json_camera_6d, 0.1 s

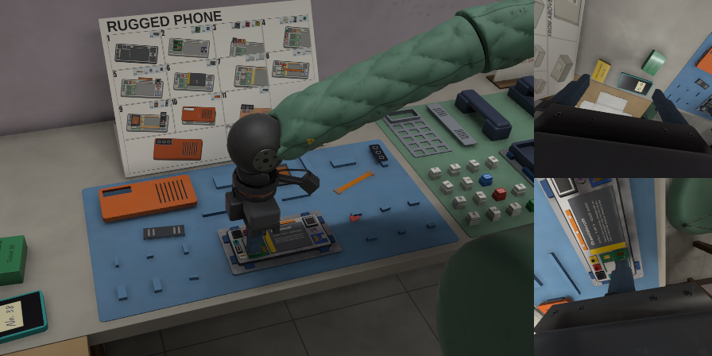R -22 111 987, -4 77 63, 30 61 -73, 0. L -510 1 765, -4 77 64, 88 -27 38, 110. Camera 1506, 4 -77 -64
{"right": {"position": [-0.022, 0.111, 0.987], "rotation": [0.952, -0.163, 0.259, 0.303, 0.614, -0.729], "gripper": 0.000}, "left": {"position": [-0.510, 0.001, 0.765], "rotation": [-0.467, -0.576, 0.670, 0.883, -0.270, 0.384], "gripper": 0.110}}

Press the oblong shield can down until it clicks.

{"right": {"position": [-0.022, 0.114, 0.989], "rotation": [0.952, -0.164, 0.259, 0.304, 0.615, -0.728], "gripper": 0.000}, "left": {"position": [-0.511, 0.001, 0.765], "rotation": [-0.467, -0.576, 0.670, 0.883, -0.270, 0.384], "gripper": 0.110}}
